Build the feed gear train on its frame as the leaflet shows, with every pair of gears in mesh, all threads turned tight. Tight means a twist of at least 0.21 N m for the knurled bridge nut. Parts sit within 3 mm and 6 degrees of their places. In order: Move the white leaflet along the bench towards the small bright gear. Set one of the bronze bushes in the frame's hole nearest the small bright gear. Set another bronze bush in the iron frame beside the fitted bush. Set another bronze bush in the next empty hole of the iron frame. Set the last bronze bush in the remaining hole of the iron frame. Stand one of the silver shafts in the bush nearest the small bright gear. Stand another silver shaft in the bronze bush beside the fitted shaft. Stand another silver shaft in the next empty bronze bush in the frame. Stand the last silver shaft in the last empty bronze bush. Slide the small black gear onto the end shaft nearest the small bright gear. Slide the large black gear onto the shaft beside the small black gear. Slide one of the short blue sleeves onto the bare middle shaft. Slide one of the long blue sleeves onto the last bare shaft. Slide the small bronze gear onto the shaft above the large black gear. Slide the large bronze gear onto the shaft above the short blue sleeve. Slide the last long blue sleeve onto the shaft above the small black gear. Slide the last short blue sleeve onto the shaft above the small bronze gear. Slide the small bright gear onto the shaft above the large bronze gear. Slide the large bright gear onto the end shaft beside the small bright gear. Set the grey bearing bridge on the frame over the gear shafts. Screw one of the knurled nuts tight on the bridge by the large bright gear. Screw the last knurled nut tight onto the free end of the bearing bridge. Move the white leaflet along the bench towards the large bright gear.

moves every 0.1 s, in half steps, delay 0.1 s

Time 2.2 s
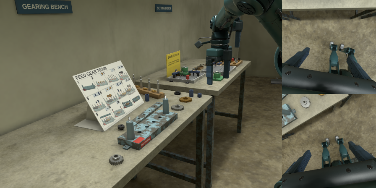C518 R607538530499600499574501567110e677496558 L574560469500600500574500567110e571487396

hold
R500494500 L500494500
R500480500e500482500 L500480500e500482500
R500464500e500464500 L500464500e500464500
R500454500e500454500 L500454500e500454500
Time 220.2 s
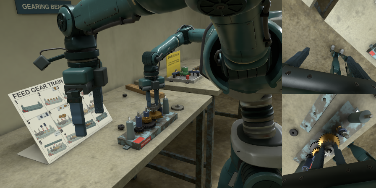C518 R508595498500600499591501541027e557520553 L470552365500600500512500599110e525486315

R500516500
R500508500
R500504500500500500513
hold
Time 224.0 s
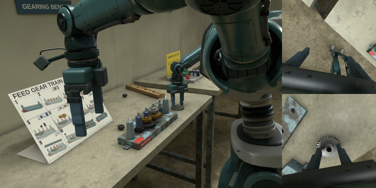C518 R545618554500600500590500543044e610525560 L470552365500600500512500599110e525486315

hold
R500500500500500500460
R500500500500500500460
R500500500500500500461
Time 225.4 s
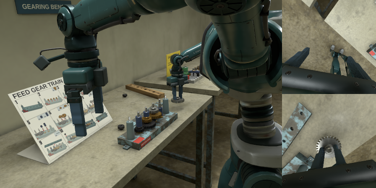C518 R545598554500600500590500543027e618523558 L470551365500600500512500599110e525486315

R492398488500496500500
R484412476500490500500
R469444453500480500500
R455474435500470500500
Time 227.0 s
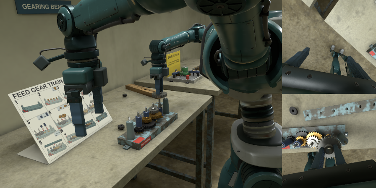C518 R517584510499600500542500591027e574520559 L470551365500600500512500599110e525486315

R500498500
hold
hold
R500504500501500498500
R501512498
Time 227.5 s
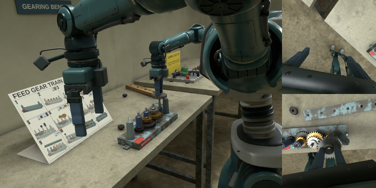C518 R516585510500600500542500591027e574520559 L470552365500600500512500599110e525486315

R501522498e497502501
R501528498e496504499
R502528501e498506499
R502522501
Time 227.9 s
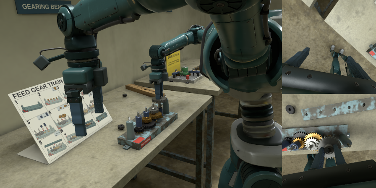C518 R517590510500600500542500591027e573522559 L470552365500600500512500599110e525486315

R500512500
R500510500
hold
R500500500
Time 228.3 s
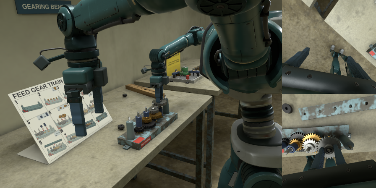C518 R517593510500600500542500591027e572522559 L470552365500600500512500599110e525486315

hold
hold
R500500500500510500500
R500504500500518500500
R500508500
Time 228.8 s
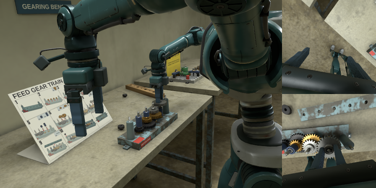C518 R517594510500600500549500587027e572523559 L470552365500600500512500599110e525486315

R501510498500504500500
R500508500
R500502500
hold
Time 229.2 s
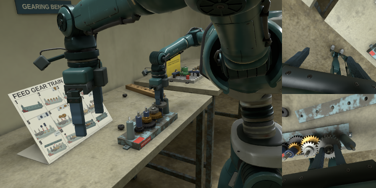C518 R517596510500600500549500587027e572524559 L470552365500600500512500599110e525486315

hold
hold
R500504500
R500512500
R500510500
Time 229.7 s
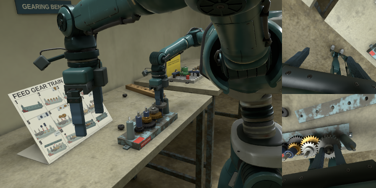C518 R517597510500600500549500587027e572524559 L470552365500600500512500599110e525486315

R500506500500500500513
hold
hold
hold
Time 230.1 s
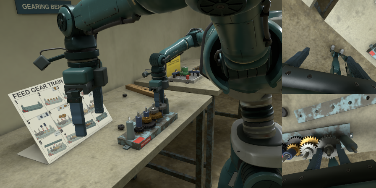C518 R516598510500600500549500587040e572525559 L470552365500600500512500599110e525486315

R500498500
R500482500
R500462500
R496450509500506500500
R491450518500512500520
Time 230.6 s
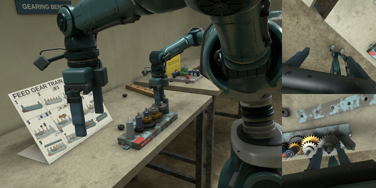C518 R516592510500600500549500587040e573522559 L470552365500600500512500599110e525486315

R490468520500522500500
R491486518500532500500
R491498518500536500500
R490500520500536500500
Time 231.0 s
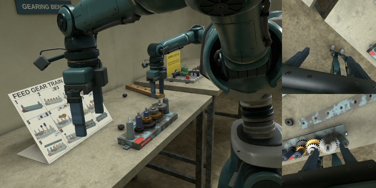C518 R514586514500600500565500576060e574521559 L470552365500600500512500599110e525486315

R489500522500538500500e504496501
R488500523500538500500e504496501
R487502523500536500500e504498501
R487504523500536500500
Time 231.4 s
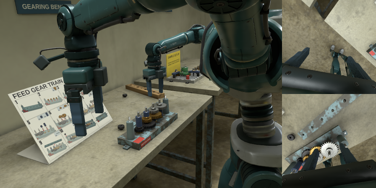C518 R512587519500600500583500555060e575521559 L470551365500600500512500599110e524486315

R486502524500536500500
R486502524500536500500
R486502524500536500500
R487502523500536500500
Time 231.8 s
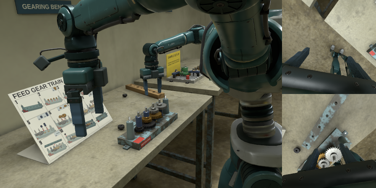C518 R508587525500600499596500527060e575521559 L470552365500600500512500599110e524486315

R488502525502536501500
R488502525502538501500
R488502525500538500500
R487502523499536502500
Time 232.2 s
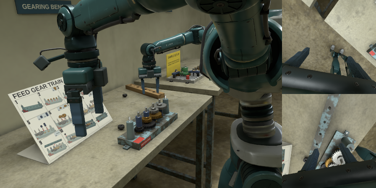C518 R506588529500600500600500503060e575522559 L470552365500600500512500599110e524486315

R487502523499536502500e497496501
R488504523500536500500e496496500
R489506522500536500500e494500500
R490506520500536500500e494502498
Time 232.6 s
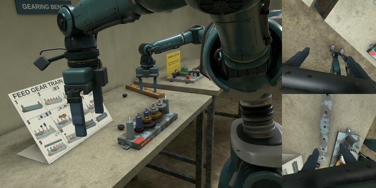C518 R503588534500600499597500476060e574521559 L470552365500600500512500599110e525486315

R491508518502538501500
R491518516502534501500
R490546515500522500500
R490576515500510500500
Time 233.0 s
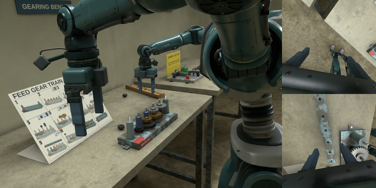C518 R501593538499600500587500451060e573523559 L470551365500600500512500599110e525486315

R496586511
R500578506
R500558500
R500538500
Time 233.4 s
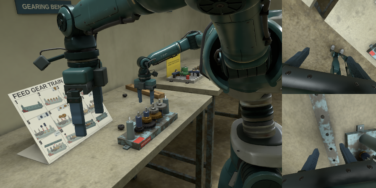C518 R500610540500600500587500450060e570529557 L470552365500600500512500599110e525486315

R500518500
R500506500
hold
hold
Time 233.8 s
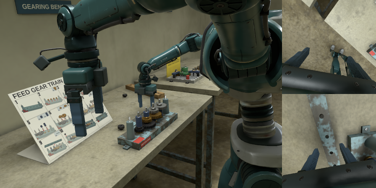C518 R500612540499600500587501450060e569530557 L470552365500600500512500599110e525486315

R501512498
R503526499
R503532499
R502530501
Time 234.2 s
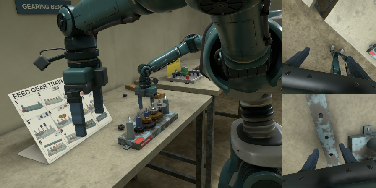C518 R500617540499600500587501450060e569532557 L470552365500600500512500599110e525486315

R500526500
R500520500e493502497
R500512500
hold
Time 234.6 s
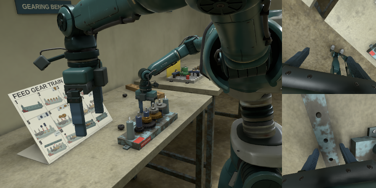C518 R500621540499600500587501450060e567533556 L470551365500600500512500599110e525486315

hold
R500500500500500500460
R500500500500500500460
R500500500500500500460
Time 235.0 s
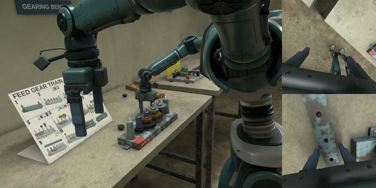C518 R500621540499600500587501450047e567533556 L470552365500600500512500599110e525486315

R500500500500500500460
R500500500500500500490
R500500500500500500490
R500496500500500500490
R500478500
R501454498
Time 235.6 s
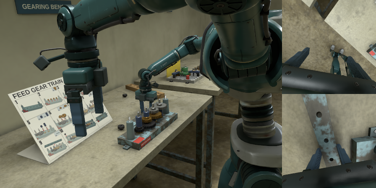C518 R501621540500600500587500450044e568533556 L469552365500600500512500599110e525486315

R494420493
R493392480
R490398455500502500500
R483418429499504502500
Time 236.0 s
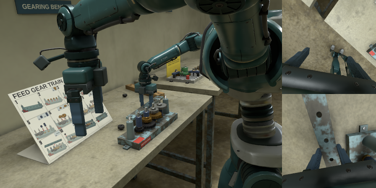C518 R500605537499600500586501450044e569527558 L469551365500600500512500599110e525486315

R480436410499504502500
R480440406499504502500e455476484
R480444404498504499500e449474477
R480444406498504499500
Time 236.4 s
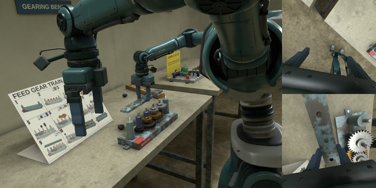C518 R496593518499600500584501446044e560523554 L469552365500600500512500599110e525487315

R482452415499504502500
R486464428499504502500
R490482449
R494500472500500500500
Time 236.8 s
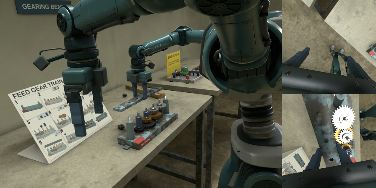C518 R493585501499600499582500443044e551520549 L469552365500600500512500599110e525486315

R498504488
hold
hold
hold
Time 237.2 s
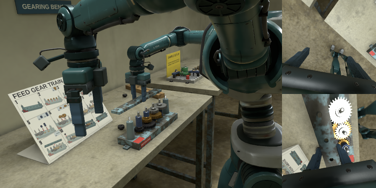C518 R493587499500600499583500444044e550521548 L469552365500600500512500599110e525486315

hold
R520492487
R542492471
R552490463
R548492466
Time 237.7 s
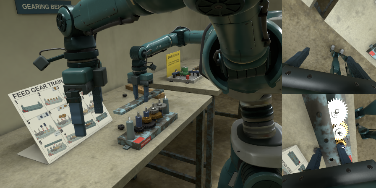C518 R498587495499600500582500443044e551521549 L469552365500600500512500599110e525486315

R533498477
R517506490
R506508496
R503508499
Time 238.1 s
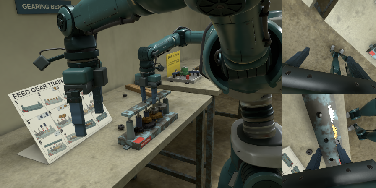C518 R504588491499600499583500444044e552522549 L469552365500600500512500599110e525486315

R501502498
hold
hold
R500492500
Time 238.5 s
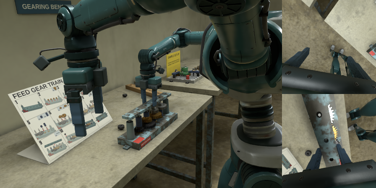C518 R504590491500600499583500444044e552523549 L469552365500600500512500599110e525486315

R500494500
R500500500
R500508500
R500512500
R501510498e495502496
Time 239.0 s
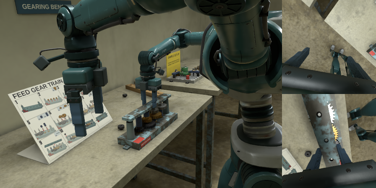C518 R504594491500600499583500444044e552524549 L469552365500600500512500599110e525486315

R501504498e498494499
R500504500500500500512
hold
hold
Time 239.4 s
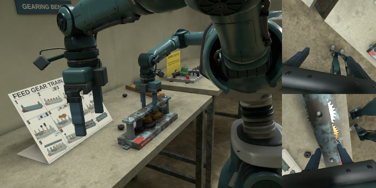C518 R504594491499600499583500444056e551524549 L470551365500600500512500599110e525486315

hold
R502500501
R503484499
R503466499
R500454500
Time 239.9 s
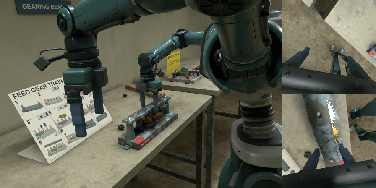C518 R504592491499600499583500444056e552523549 L470552365500600500512500599110e525486315

R497450501
R486454503500492500500
R470464505500484500492
R453488509500474500500
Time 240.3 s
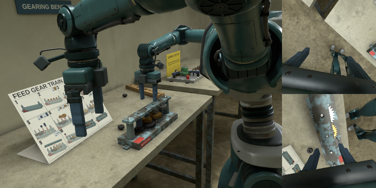C518 R502582491499600499585500447056e551519549 L470552365500600500512500599110e525486315

R446512511500468500500
R441526513500464500500
R437526511500464500500
R437528511500464500500
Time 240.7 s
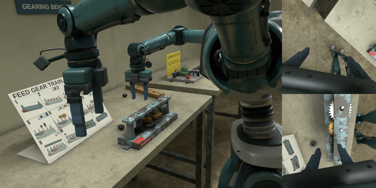C518 R490585494500600499595500468048e545521544 L470552365500600500512500599110e525486315

R437528511502464501500
R439528512502464501500
R442532511499464502500
R449544510499468502500
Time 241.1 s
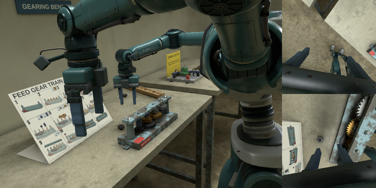C518 R477591496500600500600500495048e538525538 L470552365500600500512500599110e525486315

R458556507500476500500
R474566505500486500500
R490568503
R497556501
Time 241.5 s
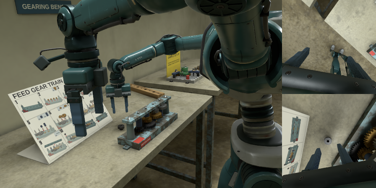C518 R469603497500600499600500510048e534532532 L469552365500600500512500599110e525486315

R499536502
R500516500
hold
R500500500
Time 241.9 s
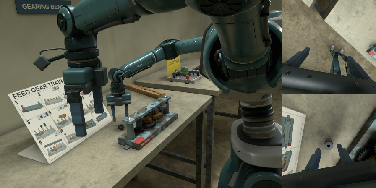C518 R469610497500600499600500509048e534535531 L470552365500600500512500599110e525486315

hold
R500502500
R497512497
R497524492
R498532495
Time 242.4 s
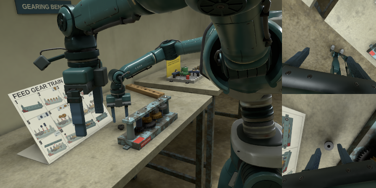C518 R469614496500600499600500509048e533536530 L470552365500600500512500599110e525486315

R501532498
R500526500
R500520500
R500512500
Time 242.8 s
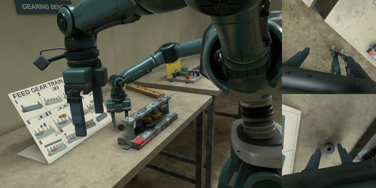C518 R469618496500600499600500509048e533539529 L470552365500600500512500599110e525486315

hold
R500500500
R500500500500500500460
R500500500500500500460
R500500500500500500460
